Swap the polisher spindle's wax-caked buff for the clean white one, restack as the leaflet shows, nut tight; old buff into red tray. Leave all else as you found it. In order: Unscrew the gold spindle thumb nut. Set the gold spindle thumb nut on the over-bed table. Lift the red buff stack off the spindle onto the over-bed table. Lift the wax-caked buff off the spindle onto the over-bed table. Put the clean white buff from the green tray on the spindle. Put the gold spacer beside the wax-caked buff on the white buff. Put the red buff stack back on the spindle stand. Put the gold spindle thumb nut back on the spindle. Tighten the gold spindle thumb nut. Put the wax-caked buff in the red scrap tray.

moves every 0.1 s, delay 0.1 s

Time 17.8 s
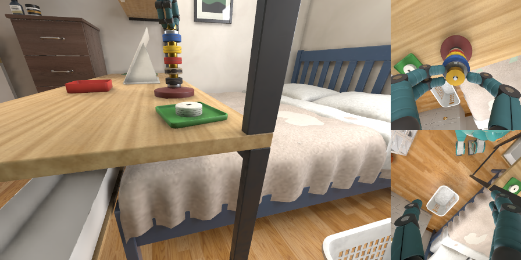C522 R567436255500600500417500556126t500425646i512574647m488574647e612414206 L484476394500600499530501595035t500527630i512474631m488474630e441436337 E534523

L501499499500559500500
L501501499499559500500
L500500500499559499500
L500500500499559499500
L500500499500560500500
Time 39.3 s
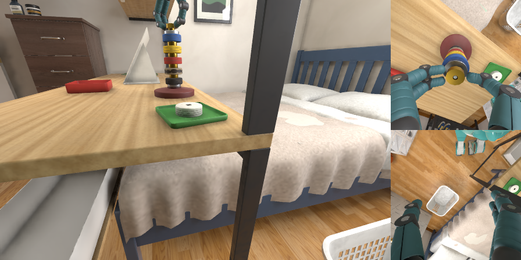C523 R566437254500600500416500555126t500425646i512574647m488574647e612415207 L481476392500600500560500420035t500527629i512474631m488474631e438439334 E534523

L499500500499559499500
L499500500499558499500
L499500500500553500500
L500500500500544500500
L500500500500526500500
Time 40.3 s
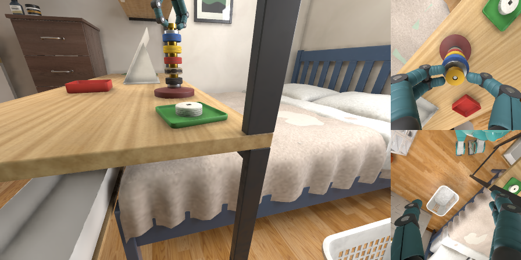C522 R567436255500600500417500556126t500425646i512574647m488574647e612414206 L484475394500600501447500415035t500527629i512474631m488474631e440438337 E534523

L499500500500491500500t500488501i500512500m500512500
L500500500500479500500t500497499i500502499m500502499
L501500500500466500500t500502500i500501500m500502500e502497500
L501500500500454500500t500500498i500504498m500502499
L501500500501445500500t500494497i500508497m500507498
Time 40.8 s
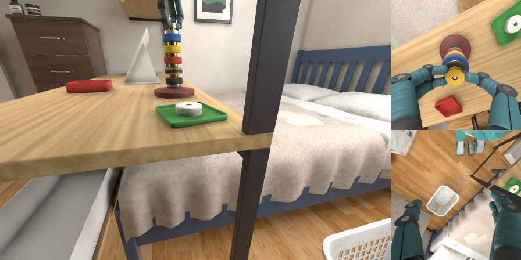C522 R567436255500600500417500556126t500425646i512574647m488574647e612414206 L484475394500600500483500401027t500523630i512479631m488479631e440438337 E534523

L501500500501441500500t500490495i500510496m500510496
L500500500500441500500e501496499
L500499500500441500500t500490496i500509496m500509496
L500499500501441501500
L500499500501441501500
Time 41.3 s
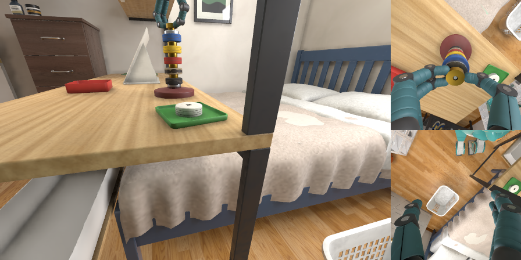C523 R566437254500600500416500555126t500425646i512574647m488574647e612415207 L481476392500600500580500441022t500521629i512482630m488481630e438438334 E534523

L500499500501440500500
L500500500501440500500
L500500500500441500500
L500499501500441500500e503495499
L500499501501440501500
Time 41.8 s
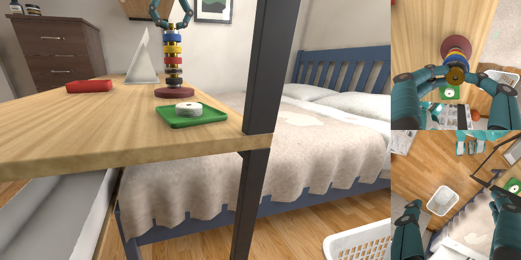C523 R566437254500600500416500555126t500425646i512574647m488574647e612415207 L481476392500600500590500545022t500521629i512482630m488481630e438438334 E534523

L500499500501440501500
L500500500501441500500
L500500500500441500500
L499499500500441500500
L499500500500440501500
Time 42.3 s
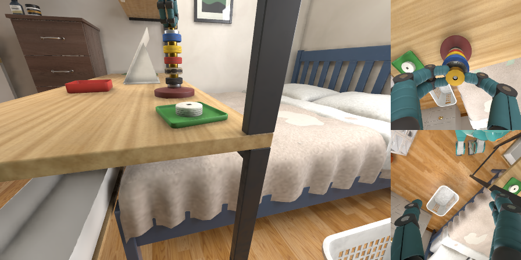C522 R567435255500600500417500556126t500425646i512574647m488574647e612414206 L484475395500600500503500600022t500521629i512482630m488481630e441435336 E534523

L499500500501440501500e500495499
L499499500501441501500
L499500500501441500500
L499500500500440500500
L499500500500440500500
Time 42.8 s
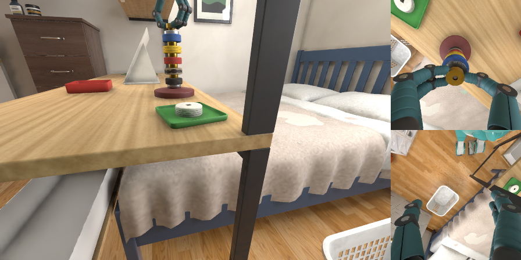C522 R567436255500600500417500556126t500425646i512574647m488574647e612414206 L484475394500600500412500548022t500521629i512482630m488481630e440434336 E534523

L500500500500440500500
L500500500501442500500e500494498
L499500500501451500500
L499499500500463500500
L499500500500479500500
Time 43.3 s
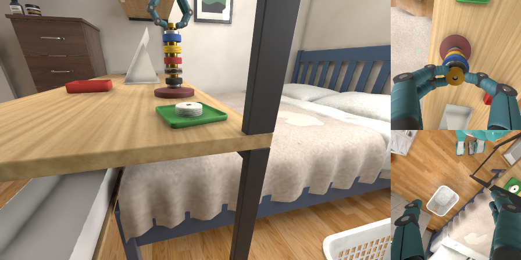C522 R567436255500600500417500557126t500425646i512574647m488574647e612414206 L484475394500600501412501452022t500521629i512482630m488481630e440432335 E534523

L499500500500492500500
hold
hold
L499500500500503500500t500495497i500505498m500505498
L499500500500506500500t500500501i500501500m500501500
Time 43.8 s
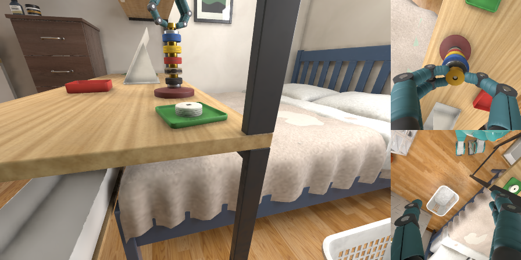C522 R567436255500600500417500556126t500425646i512574647m488574647e612414206 L484475394500600500419500441022t500521629i512482630m488481630e440432335 E534523

L499500500499516500500t500502500i500499500m500499500
L499500500499529500500t500503500i500497500m500497500
L499500501500543500500t500504500i500497500m500496500
L500500500500554500500t500505500i500495499m500495499
L500500500499558500500t500503500i500496499m500496500
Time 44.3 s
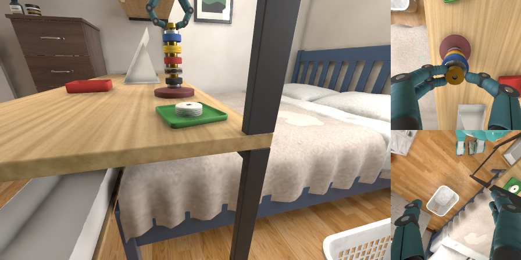C523 R566437254500600500416500555126t500425646i512574647m488574647e612415207 L480476392500600500401500487030t500525629i512477631m488477631e438434333 E534523

L500500501499559500500
L501500501499559499500i500499500
L501500500499559499500
L501500500500559500500e501499500
L501500501500559500500
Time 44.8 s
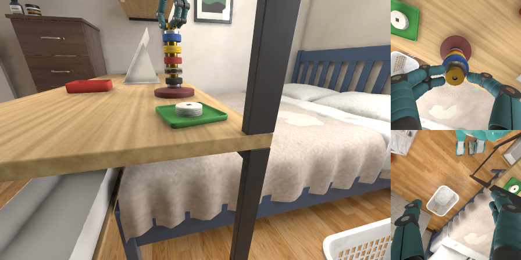C522 R567436255500600500417500556126t500425646i512574647m488574647e612414206 L484475394500600500445501583035t500527629i512474630m488474630e441435336 E534523

L501500500500559500500
L501500500499558500500
L500500500499553500500
L501500500500544499500
L500500500500526499500
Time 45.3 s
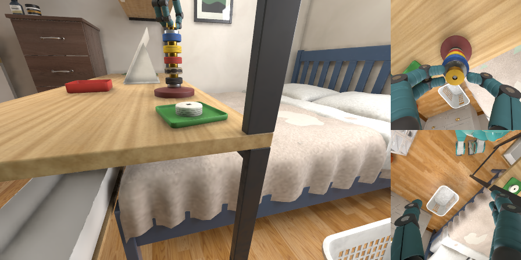C522 R567435255500600500417500556126t500425646i512574647m488574647e612414206 L484474395500600500543500590035t500527629i512474630m488474630e442435337 E534523

L500500500500509500500
hold
hold
L500500500500497500500t500495500i500504500m500504500
L500500500500492500500t500488500i500512500m500512500
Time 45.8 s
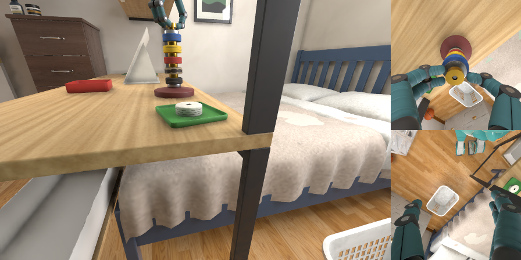C522 R567435255500600500417500556126t500425646i512574647m488574647e612414207 L484474395500600500556500583035t500527629i512474630m488474630e441436337 E534523

L499500500500479500500t500497499i500501499m500502499
L499500500500467500500t500503500i500502500m500502500
L499500500500461500500t500500498i500502499m500502498e500496499
L499499500501460500500t500494497i500506498m500507498
L500499500501460500500t500489495i500509496m500510496
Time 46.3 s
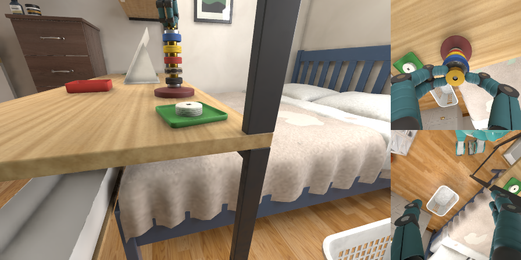C522 R567435255500600500417500556126t500425646i512574647m488574647e612414207 L484474395500600500508500600026t500523629i512480630m488479630e441435336 E534523

L500498500500460501500t500491496i500508497
L500497501500462501500t500491496i500509497m500510496
L500497500500467500500
L500497500501480499500t500491496
L500498501500493500500
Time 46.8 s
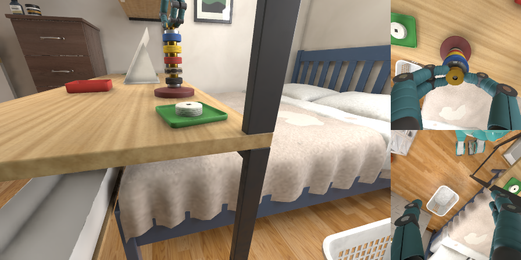C522 R567435255500600500417500556126t500425646i512574647m488574647e612414207 L484474394500600500445500584022t500521629i512481631m488481630e441434336 E534523

L500498501500499500500
hold
hold
L500500500500500500500
hold
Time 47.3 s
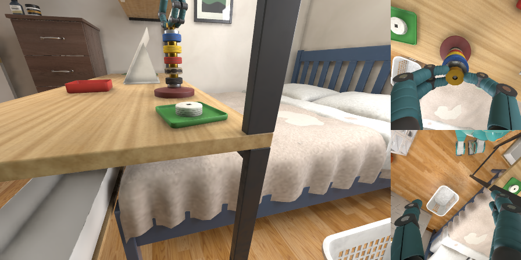C522 R567435255500600500417500556126t500425646i512574647m488574647e612414207 L484474394500600500443500582022t500520629i512481631m488480631e441434336 E534523

hold
hold
L500500500
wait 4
L500499500500502500500t500496498i500504498m500505498
L500498501500506500500t500501500i500500501m500500501
L500498501500516500500t500502500i500498500m500498500
L500499501500528500500t500503500i500497500m500497500
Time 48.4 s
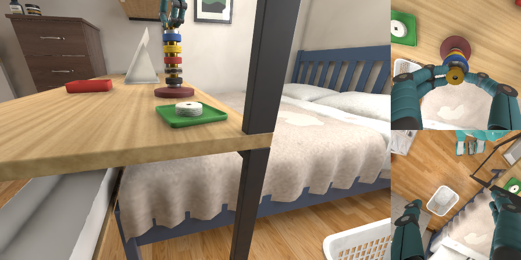C522 R567436255500600500417500556126t500425646i512574647m488574647e612414207 L484474394500600500449500586025t500522629i512480632m488479632e441434336 E534523

L500500500499540500500t500504500i500497499m500496499
L500500500499549500500t500504500i500495499m500496499
L501501500499552499500
L501501500499553499500t500501500i500498500
L500501500500553500500
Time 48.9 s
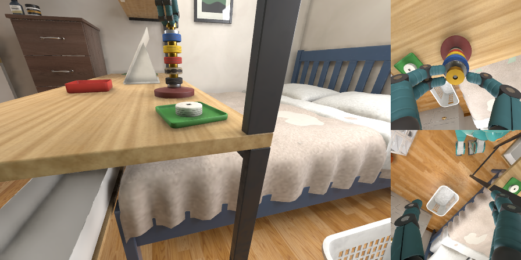C522 R567436255500600500417500556126t500425646i512574647m488574647e612414207 L484474395500600500527500596035t500527629i512475631m488475631e441435337 E534523

L500500500500553500500
L500500499500553500500e500499501
L501501499499553500500
L501501499499553500500
L500501500499552499500
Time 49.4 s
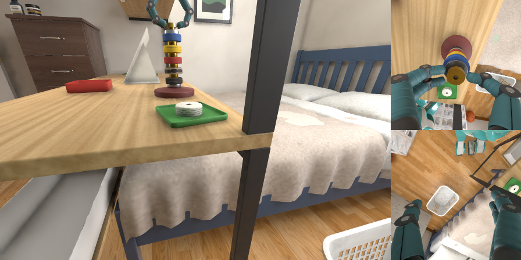C522 R567435255500600500417500556126t500425646i512574647m488574647e612414207 L484474394500600500595501530035t500527629i512475631m488474631e441436337 E534523

L500500500500549499500
L500500500500542500500
L500500500500526500500
hold
hold
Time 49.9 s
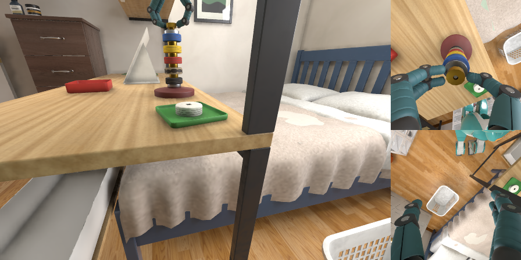C522 R567435255500600500417500556126t500425646i512574647m488574647e612414207 L484474394500600500593500462035t500527629i512475631m488474631e441437337 E534523

hold
L500500499500497500500t500491500i500509500m500508500
L501500499500492500500t500498500i500501500m500501500
L501500500500479500500t500495498i500503498m500503498e501496499
L500500501500466500500t500493496i500505497m500505497
